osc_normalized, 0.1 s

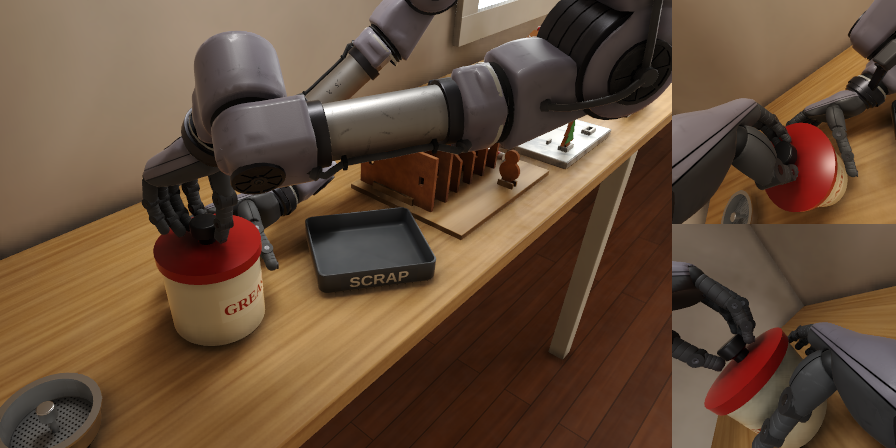R 364 28 887, 25 93 -28, 97 -25 0, 96, tips 15 -26 117, 27 118 117, 5 120 117, -17 119 113, -42 114 95. L 364 51 965, 0 0 -100, -64 77 0, 32, tips 14 -23 124, 23 -70 126, 5 -71 125, -12 -65 122, -32 -65 109. Base. Camera 316 600 1321, -16 -81 -56, -98 20 -1

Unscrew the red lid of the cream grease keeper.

[0.000, 0.000, 0.000, 0.000, 0.000, 0.000, -1.00, 0.000, 0.000, 0.000, 0.000, 0.000, 0.000, 0.000, 0.000, 0.000, 0.000, 0.000, 0.000, 0.000, 0.000, 0.000, 0.005, 0.002, -0.002, -0.002, 0.001, -0.361, 0.05, 0.003, 0.021, 0.000, 0.006, -0.015, 0.001, 0.000, -0.027, 0.000, -0.007, -0.036, 0.000, -0.007, -0.030, 0.000, 0.000, 0.000, 0.000]
